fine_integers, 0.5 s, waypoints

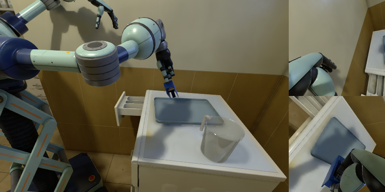R 573 -481 1085, -31 -69 -66, 73 27 -63, 3, tips 15 34 124, 16 59 125, 7 45 63, -10 42 56. L 537 -43 1278, 0 0 -100, -100 0 0, 96, tips 15 12 123, 21 -106 124, 4 -106 125, -13 -107 122. Camera 142 -819 1312, 58 65 -49, 76 -65 3
57307,-48104,108478,13531,24544,-12688,288,1535,3401,12352,1575,5927,12464,679,4452,6305,-985,4228,5613,53746,-4269,127750,-22214,22193,20,9600,1501,1195,12310,2112,-10563,12425,394,-10617,12530,-1257,-10692,12153

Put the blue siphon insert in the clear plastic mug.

56374,-57227,111028,8197,25652,-15018,0,1626,4169,12100,1683,5198,12228,675,4453,6329,-981,4192,5631,53746,-4258,127754,-22215,22194,9,9600,1501,1195,12310,2112,-10563,12425,394,-10617,12531,-1257,-10692,12153
